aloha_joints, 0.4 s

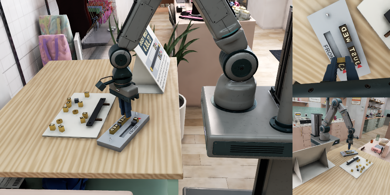R joints -2 24 10 124 -7 32 -32, 458 79 82, 0 1 -100, 77 -64 0, 17. Torso joints 559. Base. Camera 253 916 629, 13 -86 -49, -99 -11 -6
[-0.037, 0.418, 0.182, 2.171, -0.129, 0.559, -0.561, 0.15, 0.559, 0.000, 0.000, 0.000]

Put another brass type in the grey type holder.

[0.022, 0.426, 0.248, 2.225, -0.202, 0.512, -0.803, 0.09, 0.559, 0.000, 0.000, 0.000]
